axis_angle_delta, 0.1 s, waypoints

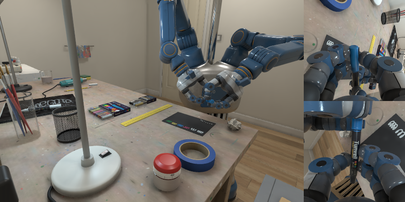R 488 -196 110, 33 60 -72, 13 -79 -60, 7, tips 0 -15 115, 15 15 118, -15 14 118. L 558 -183 123, 16 -77 -62, -15 -64 75, 9, tips 0 17 115, 15 -15 117, -15 -15 117. Camera 1102 -403 304, -94 2 -33, 2 100 2

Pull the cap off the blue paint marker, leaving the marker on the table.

right position: -1.2 0.1 -0.3; rotation: -0.52 0.69 0.51 0.6; gripper: 0.0; thumb: 0.0 1.3 -0.8; index: 0.0 -2.1 -1.5; middle: -0.1 -1.8 -1.2
left position: 1.2 0.0 0.2; rotation: 0.45 -0.53 0.72 0.2; gripper: 0.0; thumb: 0.0 -1.4 -0.8; index: 0.1 1.6 -1.1; middle: 0.1 1.7 -1.2
